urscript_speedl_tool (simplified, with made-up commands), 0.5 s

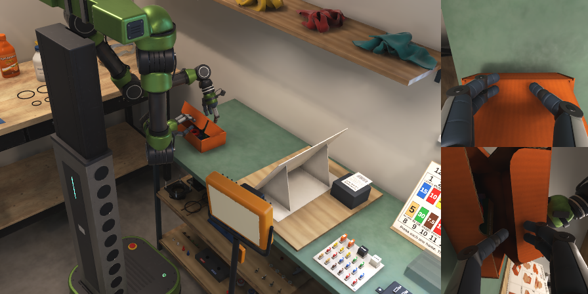R -85 1203 1826, 81 10 58, 8 -99 7, 24, tips 0 -19 145, 12 23 147, -12 22 147. L 14 1210 1913, 10 98 18, 49 11 -86, 50, tips 0 34 145, 12 -33 147, -12 -33 147. Base. Camera 1315, 3 59 81, 100 -5 0

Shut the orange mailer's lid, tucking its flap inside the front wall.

right: speedl(in_tool([0.001, -0.027, -0.005, 0.82, 0.00, 0.01]), a=5)
right: rq_move(210)
right: set_thumb([0.000, 0.000, 0.000])
right: set_index([0.000, 0.004, 0.001])
right: set_middle([0.000, 0.003, 0.001])
left: speedl(in_tool([-0.041, 0.003, -0.019, 0.02, 0.05, -0.07]), a=5)
left: rq_move(153)
left: set_thumb([0.000, 0.000, 0.000])
left: set_index([0.000, 0.000, 0.000])
left: set_middle([0.000, 0.000, 0.000])
set_base([0.000, 0.000, 0.000])
